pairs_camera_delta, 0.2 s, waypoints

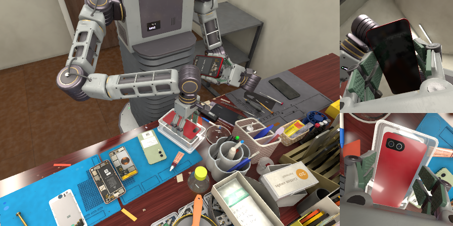R 60 48 869, -1 67 74, -66 55 -51, 82. L 154 -169 801, -81 -15 -56, 28 -95 -15, 71. Camera 1505, 1 -67 -74

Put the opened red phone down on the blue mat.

R: position x=+0 y=-6 z=-7 rotation rx=+0.1 ry=+0.1 rz=+0.0 | L: position x=+0 y=+0 z=+0 rotation rx=+0.1 ry=+0.0 rz=+0.0 grip=-10
